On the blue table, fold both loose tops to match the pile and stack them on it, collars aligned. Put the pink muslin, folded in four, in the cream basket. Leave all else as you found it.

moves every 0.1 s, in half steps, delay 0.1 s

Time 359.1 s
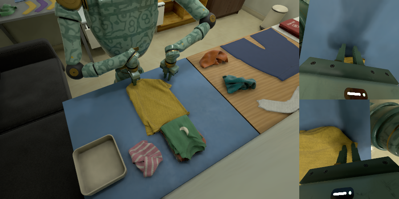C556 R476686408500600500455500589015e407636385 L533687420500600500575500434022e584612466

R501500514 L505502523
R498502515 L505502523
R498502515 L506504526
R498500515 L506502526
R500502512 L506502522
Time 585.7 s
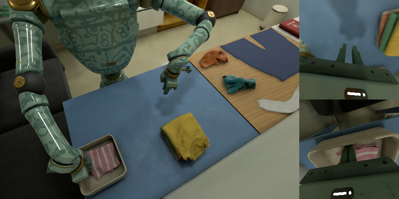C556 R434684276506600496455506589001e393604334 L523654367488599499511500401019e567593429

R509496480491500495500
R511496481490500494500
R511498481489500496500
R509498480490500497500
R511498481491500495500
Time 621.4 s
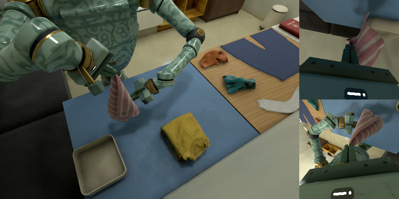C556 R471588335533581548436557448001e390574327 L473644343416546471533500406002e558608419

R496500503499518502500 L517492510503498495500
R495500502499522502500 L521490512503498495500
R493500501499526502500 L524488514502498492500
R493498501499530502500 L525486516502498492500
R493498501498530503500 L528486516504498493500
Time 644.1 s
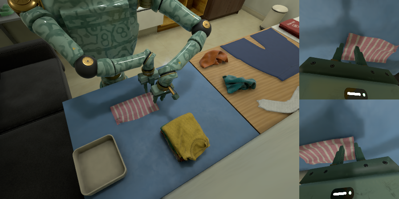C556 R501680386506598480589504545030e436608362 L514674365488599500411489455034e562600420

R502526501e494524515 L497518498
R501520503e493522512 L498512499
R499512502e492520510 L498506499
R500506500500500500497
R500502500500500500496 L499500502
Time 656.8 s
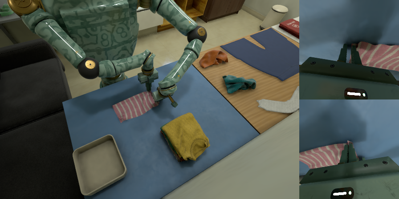C556 R500682392506598481590503544002e435613366 L518686375491596528410504457014e557604415

L507504492
hold
hold
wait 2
L502500501
R500500500501500503500 L503498499
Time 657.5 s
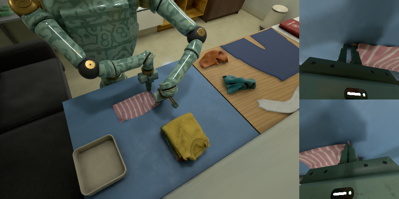C556 R500683392506598481590503544002e435613366 L519686374491595528410504457014e557604415

L503492499497498498500
L502486501492496498505
L499480502488496500500
L498476499486494501508
L494476494482492504500
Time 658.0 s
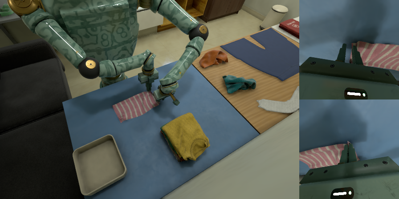C556 R500683392505598482589504545002e436613366 L519682374491597520411501454027e560602419

L493478492479492504507
L489486491482490504500
L487494490486490504500
L487498490489492503500
L492498493494494503500
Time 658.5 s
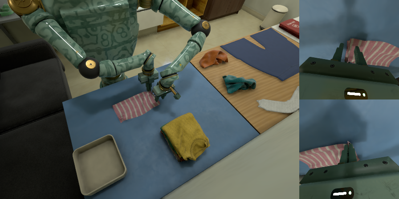C556 R500683392505598482589504544002e436613367 L517679371487599505416491447034e563601424

L495498497
L497498501500500500503
hold
hold
L500500500
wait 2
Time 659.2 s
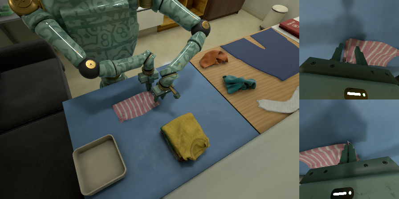C556 R500683392505598482589504544002e436613366 L516679371486599504416490446037e563602424

hold
L499502502500498500500
R499498502 L497504501
R497496501 L496508503500498500500
R498494499 L494510503500496500500
R500494500501500498500 L492514502500494500500
R500494500 L492514502497494501500
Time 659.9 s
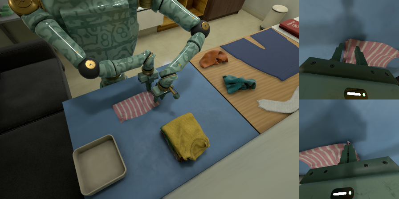C556 R500682392505598482589504544002e436613366 L515681371486599503418490444037e562603424

R500494500 L492514502497494501500
R500494500 L494512503500496500500
L495510502
L497506501500498500500
hold
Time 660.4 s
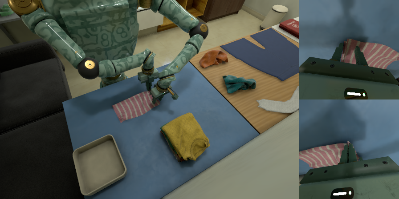C556 R500681392506598482590503544002e435613365 L514684372486599502420490441037e561605424

hold
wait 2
L498502499
L498504499
L499506502
L499504502
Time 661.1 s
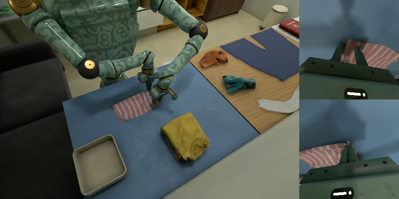C556 R500681392506598482590503544002e435613365 L513685371486599502420490441037e561605424

L499504502
L497504501500500500494
hold
hold
hold
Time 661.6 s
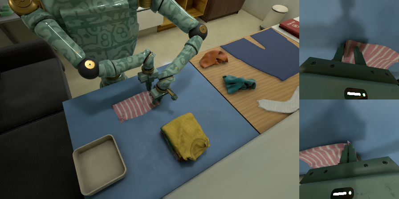C556 R500681392506598482589503544002e435613365 L513686372486599502420490441031e561606424

L500502500500500500494
L499504502
hold
hold
L499504502500500500495
hold
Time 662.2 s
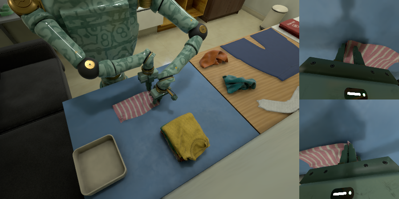C556 R500681392506598482590503544002e435613365 L513686372486599502420490441020e561606424

L498504499499500502494
hold
hold
hold
L498504499500500500495
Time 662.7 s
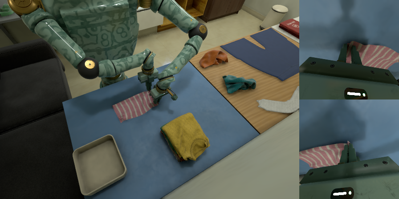C556 R500681392506598482589503544002e436613365 L513686372486599502420490441014e561606425

hold
L498502499
hold
L498502499500500500495
hold
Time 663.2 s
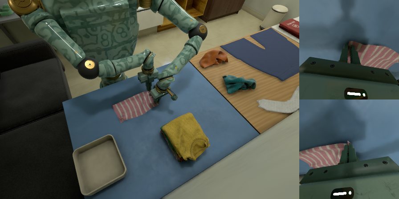C556 R500681392506598482590503544002e435613365 L513686372486599502420490441002e561606424

L499504502
hold
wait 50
L500498500500500500511
L499496502502500501520
L500496500
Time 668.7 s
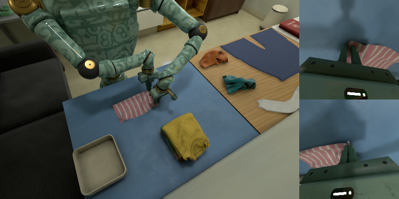C556 R500681392506598482590503544002e435613365 L513686372486599502420490441022e561606424

L500494500
hold
hold
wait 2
R500498500498500499500 L502498501
R500496500 L502494501499500502505
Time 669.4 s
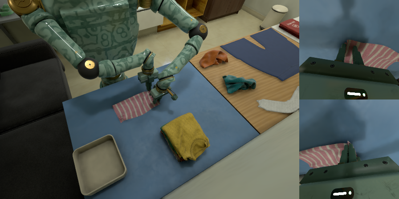C556 R500681392506598482590503544002e435613365 L513685372486599502420490441022e561605424

R500492500 L503490502501500503500
R500490500498500499500 L505486503501500503505
R498486499 L505482503503500504500
R500484500497500498500 L505480503503500504500
R501482498497500498500 L505480503503500504500
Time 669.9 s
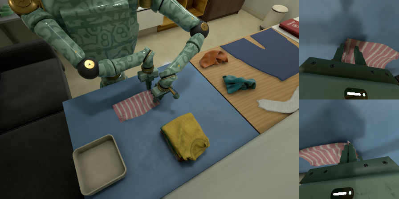C556 R500678391507598480590503544002e436611364 L515681372483598503421488441032e563603426

R501482498496500500500 L505480503502500505504
R501482498496500500500 L503480502502500505500
R501484498497500498500 L502482501503500504500
R501488498 L502488501
R499492497498500499500 L500492500502500501500
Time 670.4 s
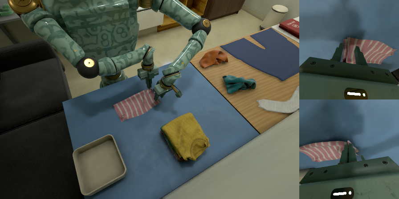C556 R500674391508597477590503544002e436609363 L516677373479598505421486440036e564601427

R500496500
hold
L499500502
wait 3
L498502503
L499504506501498503500
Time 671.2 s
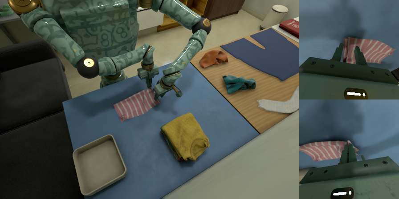C556 R500673391508597476590503544002e437609363 L515677373479598505421486440036e564601427

L497508510504496505500
L496512511505496507500
L493518512505496507500
L494520510506496506500
L493520508
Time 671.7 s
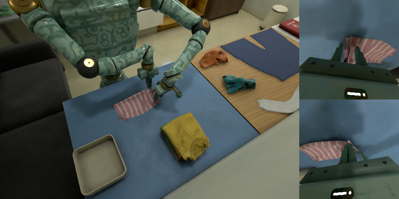C556 R500673391508597476590503544002e437609363 L514681376473596509424485437036e564602428

L494518503
L495514502
L496508500
L497502501
hold
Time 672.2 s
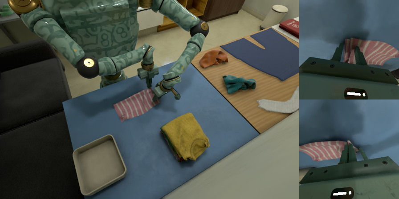C556 R500673391508597476590503544002e437609363 L513684376473596509424485437036e563604428

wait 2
L500500500
L500502500
L497502501
L497502501
L497504501500500500495
hold
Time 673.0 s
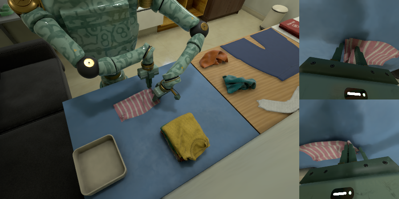C556 R500673391508597476590503544002e437609363 L513684376473596509424485437036e562605428

L499502502
L499502502
L497504501500500500493
L498504499
L500504500
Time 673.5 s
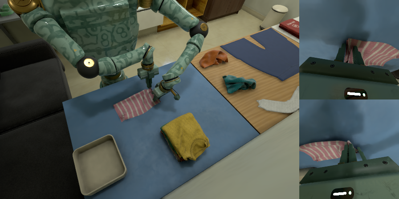C556 R500673391508597476590503544002e437609363 L513685376473596509424485437024e562605427

hold
L500504500500500500495
hold
L498502499
hold
L498502499499500502494
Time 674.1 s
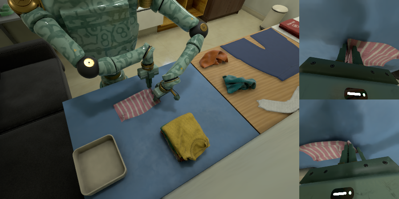C556 R500673391508597476590503544002e437609363 L513686376473596510424485436019e562605427

hold
hold
hold
L500502500498500499496
hold
hold
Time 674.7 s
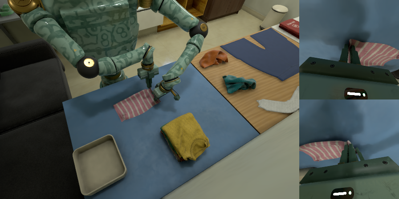C556 R500673391508597476590503544002e437609363 L513686376473596509424485437009e562605428

hold
L497502501500500500495
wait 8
L500504500
hold
L499502502
hold
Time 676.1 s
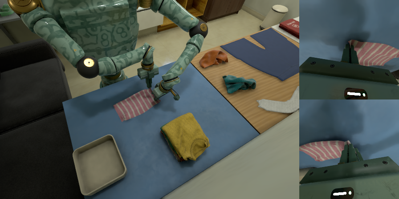C556 R500673391508597476590503544002e437609363 L513686376473596509424485437002e562605428

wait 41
L500500500
R497498501 L498496499
R496496500502498501500 L497486496499502497500
R494496499501498503500 L497478494496504495500
R494494499501496503500 L495472493494506494500
R495494502501496503500 L493468492494506494500
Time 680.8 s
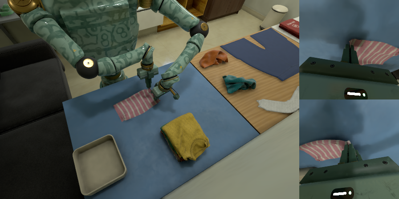C556 R499673391507597477589504546002e436609362 L512682375476597507422485439002e563604427

R493494501503496504500 L493466492497508494500
R494496499503496504500 L494468490497506494500
R494496499501496503500 L495472493497506494500
R494496499501498503500 L495476493496506495500
R495498502501498503500 L496482495497504496500
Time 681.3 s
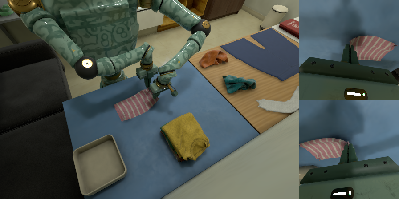C556 R498671390505597478587506549002e436608361 L510674373481598505418487444002e563601424

R496498503 L497486496497502496500
hold
hold
hold
R497498501 L499496497
R494492499 L496492495
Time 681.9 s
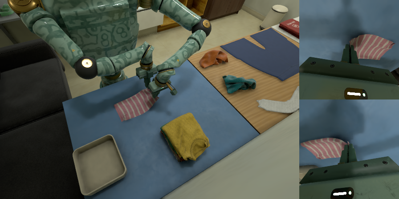C556 R498671390505598478587507550002e436608361 L510672372483598504417488445002e563600423

R489486496501500498500 L490484494499502497500
R485482494 L486476492500504496500
R480478491504500497500 L481472489501506494500
R476476489 L476472486501506494500
R475478488504500497500 L475474484501506494500
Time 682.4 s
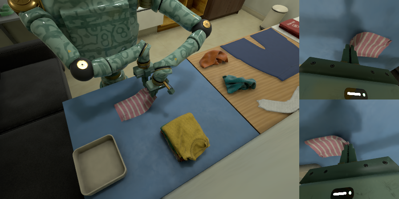C556 R493666388507598480587504550002e432606355 L506667370487599505415491448002e561598418

R475482488502500497500 L475478484501504494500
R472486489505500496500 L472482484502504492500
R473488487507498492500 L472484484504504489500
R471490486506498490500 L470488484507502488500
R469490485506498490500 L469488483507502488500
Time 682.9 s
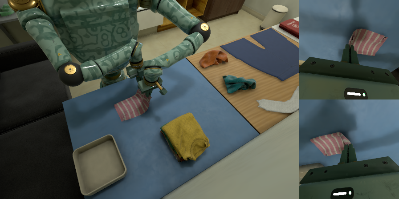C556 R486662384514598484586496550002e423605347 L499663365494599509413500450002e556596406

R468492484508498490500 L469490483507502488500
R468494484509498489500 L469492483507502488500
R466496483507496488500 L467494482505502487500
R466496483507496488500 L467496482505502487500
R468500484508498490500 L469498483507502488500
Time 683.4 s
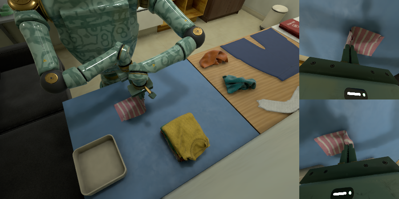C556 R478661380525596490584484552002e407607340 L490661361506599515413512452002e545593392

R469502483508498490500 L470500484507500488500
R469506483506496490500 L469504481505500487500
R469508483506496490500 L469508481504502489500
R469512483506498490500 L469510483506502490500
R470512484508498490500 L471510482506502490500
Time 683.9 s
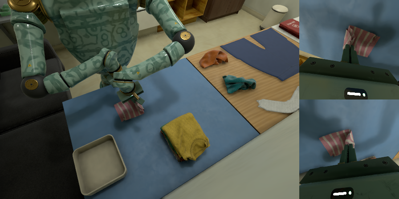C556 R470662375534594496580473553002e390611338 L482663356516596521415524454002e531592382

R470514484508498490500 L471512482506502490500
R470514484506498490500 L472512484504502489500
R471516486506496490500 L472516484504500489500
R472520484506496490500 L472518484503500490500
R474522485505498491500 L474520485505502491500
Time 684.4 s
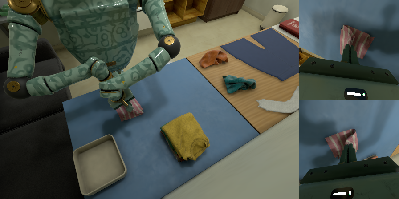C556 R462667370543590503576462553002e372613339 L474667351525593526417535456002e516593376

R476524486505498491500 L476522485505502491500
R477526487506498490500 L478526486503502490500
R477528487506498490500 L479526488503502490500
R480530491507498492500 L481528489505502491500
R482530492506498494500 L483528489505502491500
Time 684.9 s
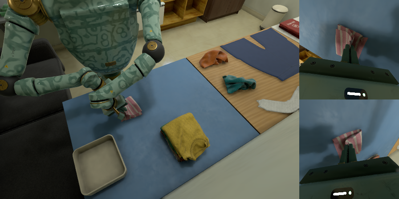C556 R456674367551586508571453552002e360614343 L468674348534589531420544460002e500598375

R486530492504498493500 L486528492502500492500
R490526494504498493500 L488526493501500494500
R492518498 L492518493500502496500
R496510500501498498500 L497512498
R499504502501500498500
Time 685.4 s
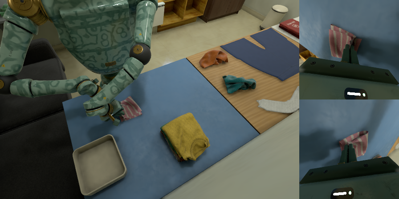C556 R454680365554583511568449552002e355615345 L466680346538586533422549462002e489603377

R499502502 L500500500
hold
hold
R499500502 L498500499501500498500
R496502503 L497502498
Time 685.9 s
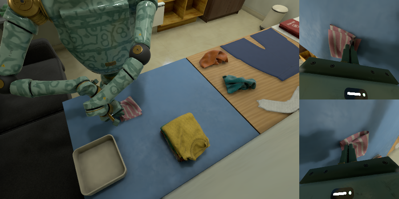C556 R454680365555583511568448551002e355615346 L466680346539586533422549462002e489603377

R492504502500498500500 L492504498
R489506503 L490504497
R490506501 L490502497
R492504502502500501511 L494502499498500499511
hold
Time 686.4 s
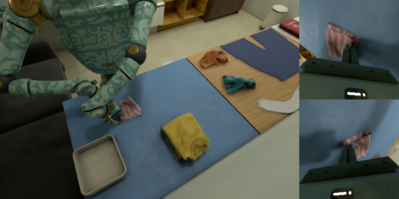C556 R451681365555583511568448552010e353615346 L464681346539586533422550462008e484604378

hold
hold
hold
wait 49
R495494497 L495494497499500502500
R490486494496500503500 L490486497497500505500
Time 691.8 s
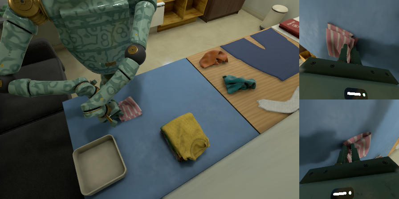C556 R451681365554583512568448552013e353614346 L463681345539586532422550461013e484604378

R485474494494500506500 L489476496495498509500
R487464495492498510503 L490466497492494514500
R492456498490494515500 L498456499489490519500
R496456500488490518503 L506452501487486523500
R499464502488486518500 L512456502487482523500
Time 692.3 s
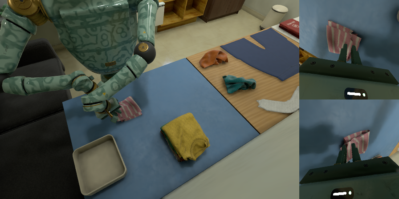C556 R448672364545589507571460558019e354609342 L462672345525593527419535453013e500598375

R500474504489482517500 L516462504488480521500
R502482505490476513500 L519468506490478515500
R506486506490472510504 L525472509491474511500
R508490507491470509500 L530476512492472510500
R510490508491470509500 L536478513492472510500
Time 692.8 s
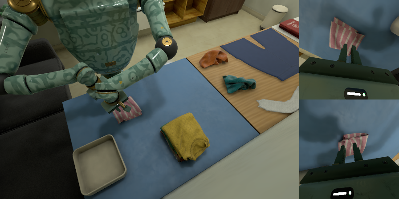C556 R449667365534594506559474576023e363605337 L468663346507598519428518433013e520593378

R510492508491470509500 L540480515492474510500
R511492509491470509504 L542480519492474510500
R513494510491470509500 L544482520495472509500
R514494508491470509500 L544484520493472508500
R512496507491472509500 L541486521492474510500
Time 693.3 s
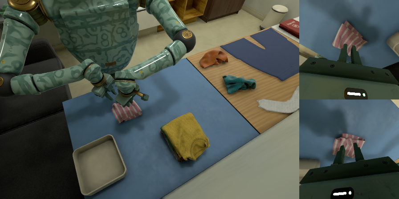C556 R452665367525597506537485592027e373602333 L479658351494599512446507416013e538591386

R510498506491472509504 L540488522492474510500
R510498506492472507500 L539492524496472507500
R510498508493472505500 L538492526497470505500
R510500508492472502500 L537494528498470503500
R510502506492472502500 L539494529499468502500
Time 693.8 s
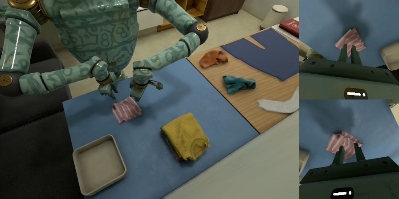C556 R455665369519598504513494599031e382600332 L489656357486599504470500405013e552590399

R512502507493472501500 L539496529502468501500
R512504507493474501503 L539494529502468501500
R510506506493472501500 L539494529501468503500
R510506506493472501500 L541496529501468503500
R512506507493472501500 L540498531502468501500
